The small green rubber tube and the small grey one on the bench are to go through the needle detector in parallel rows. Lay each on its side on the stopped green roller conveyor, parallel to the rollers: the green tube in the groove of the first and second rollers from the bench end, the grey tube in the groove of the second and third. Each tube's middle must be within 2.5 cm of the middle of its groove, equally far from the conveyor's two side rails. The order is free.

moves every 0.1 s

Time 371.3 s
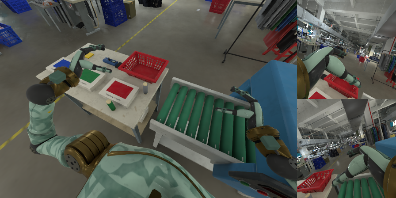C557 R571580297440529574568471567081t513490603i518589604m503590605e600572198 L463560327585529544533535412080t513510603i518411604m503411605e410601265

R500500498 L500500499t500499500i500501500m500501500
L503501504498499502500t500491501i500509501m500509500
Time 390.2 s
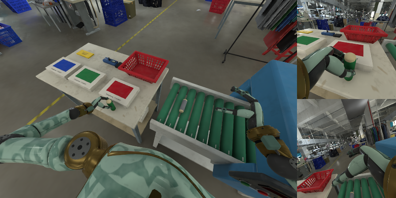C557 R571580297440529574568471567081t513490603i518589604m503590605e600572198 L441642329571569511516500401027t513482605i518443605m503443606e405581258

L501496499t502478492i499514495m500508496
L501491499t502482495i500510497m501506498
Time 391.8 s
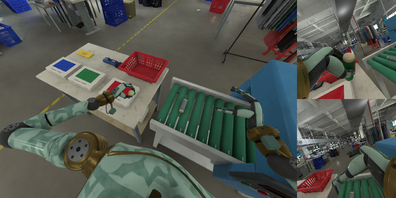C557 R571580297440530574568471567081t513490603i518589604m503590605e599572198 L481616333560575529464557426024t513481604i518445605m503444605e406582267

L536498502513510508500t502477493i500514496m501509497
L535500502513511508500
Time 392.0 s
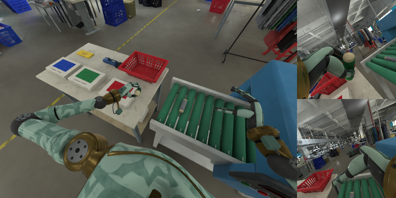C557 R571580297440530574568471567081t513490603i518589604m503590605e599572198 L489616333557575532455562436023t513481604i518445605m504444605e408583275

L535503503513511508500
L535504504513510508500t502478494i499513496
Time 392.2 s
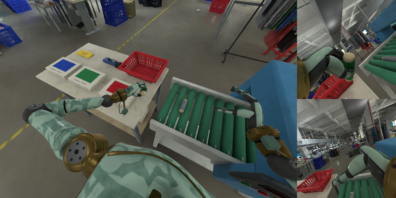C557 R571580297440529574568471567081t513490603i518589604m503590605e599572198 L497617335555576535446565446023t513481604i519445605m504444606e411582283

L534506503512510508500t502480494i499512496m500508497
L534508503512511508500t502481495i499511496
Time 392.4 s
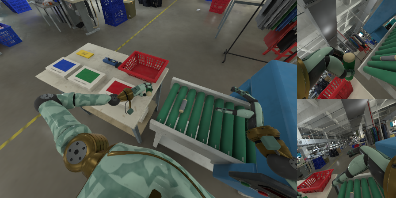C557 R571580297440529574568471567081t513490603i518589604m503590605e599572197 L504619336553576538438565457024t513481604i519445605m504444606e417580292

L534510503512511509500t502482495i499510496m500507497
L533511503511511509500t502483496i499510497
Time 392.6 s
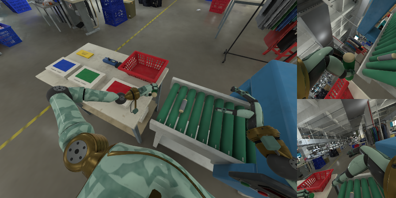C557 R571580297440529574568471567081t513490603i518589604m503590605e599572197 L512621336551576540430564469024t513481604i518445605m504444605e423578299

L532512503511511509500
L532514503512510509500t501482495
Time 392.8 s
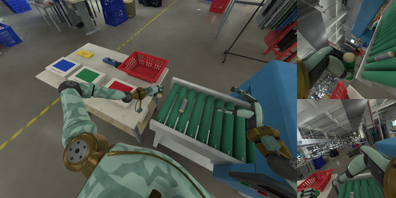C557 R571580297440529574568471567081t513490603i518589604m503590605e599572197 L519624338550575543424561480024t513481604i518445605m504444605e431577304

L531516503512510510500
L530517504511511510500
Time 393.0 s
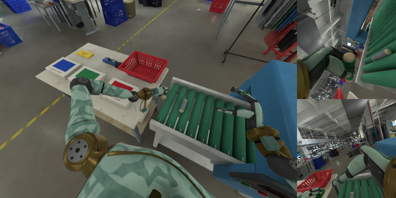C557 R571580297440529574568471567081t513490603i518589604m503590605e599572197 L526628339548575546418557492024t513481604i518445605m504444605e439577309

L528519504511511510500t501480494i499511496
L527521504511510511500
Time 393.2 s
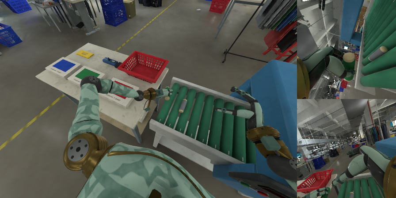C557 R571580297440529574568471567081t513490603i518589604m503590605e599572197 L532632340546575548414550504024t513481604i518445605m504444605e446578311

L526523503511510511500
L524525503510510511500t502479494i499512496m500508497
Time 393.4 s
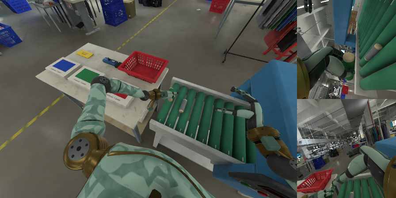C557 R571580297440529574568471567081t513490603i518589604m503590605e599572197 L539638341543574551410542515024t513481604i518445605m504444605e454580313

L521527503510510512500i499513496m500509497
L518528502510510512500
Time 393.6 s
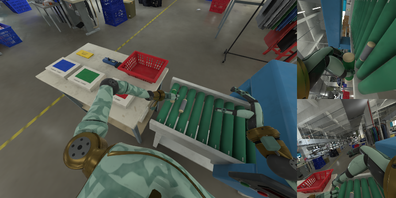C557 R570580297440529574568471567081t513490603i518589604m503590605e598572197 L543644342541574553409532526023t513481604i518445605m503444605e461583313

L513527502510510512500
L507525501510510512500e523513495
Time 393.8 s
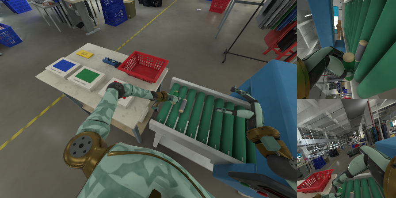C557 R570580297440529574568471567081t513490603i518589604m503590605e598572197 L546650342539573556409521535023t513481604i518445605m503444605e466588312

L503520499509508511500e524503496
L501514498507507509500t501480494i499512496m500508497e521498496
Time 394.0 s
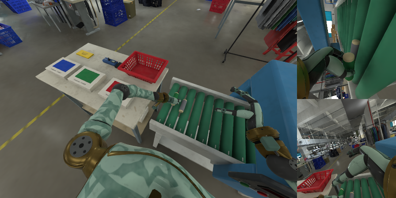C557 R570580297440529574568471567081t513490603i518589604m503590605e598572197 L547654343536573558410511542023t513481604i518445605m503444605e471589311

L499507498504505506500
Lt501485496i499509497m500506497
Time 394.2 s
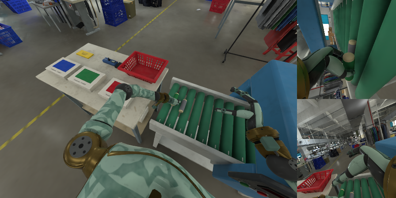C557 R570580297440529574568471567081t513490603i518589604m503590605e598572197 L547656343536573559411507545023t513481604i518445605m503444605e474588311

Lt500487497i500508498m501506498
hold
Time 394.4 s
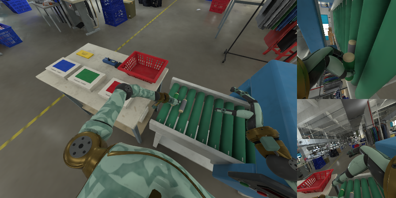C557 R570580297440529574568471567081t513490603i518589604m503590605e598572197 L547656343536573559411507545024t513481604i518445605m503444605e474588311

Lt500485497
hold
